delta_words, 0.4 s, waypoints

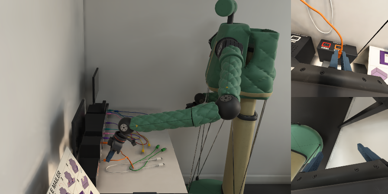R 405 894 2238, -31 93 19, -61 -35 72, 110. L -161 774 1330, -44 90 -3, 6 -1 -100, 11. Base. Camera 889, 1 31 95, 100 -4 0

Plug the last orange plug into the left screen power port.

R right 0 L left 3 down 37 tipaway 0 close 11 B500500500
